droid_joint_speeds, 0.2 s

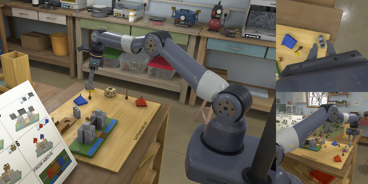R joints 18 73 20 9 79 -46, 742 -191 72, 18 10 -98, 44 -90 0, 32. Torso joints 487. Base. Camera 119 879 622, 29 -85 -45, -93 -35 7

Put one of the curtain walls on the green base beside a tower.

[0.00, 0.01, -0.02, 0.00, 0.01, 0.00, 0.71, 0.000, 0.000, 0.000, 0.00]
